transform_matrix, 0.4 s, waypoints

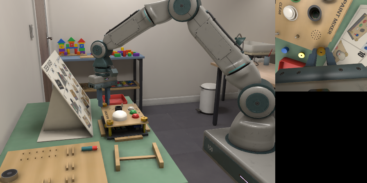R 519 -336 74, 0 0 -100, 89 45 0, 24. Base. Camera 640 666 423, -25 -93 -29, -97 26 0
matrix: -0.452 0.892 0.002 0.519 0.892 0.452 -0.002 -0.336 -0.002 0.001 -1.000 0.074; gripper: 0.024
base: 0.000 0.000 0.000

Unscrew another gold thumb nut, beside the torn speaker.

matrix: -0.402 0.916 0.002 0.518 0.916 0.402 -0.002 -0.337 -0.002 0.001 -1.000 0.074; gripper: 0.000
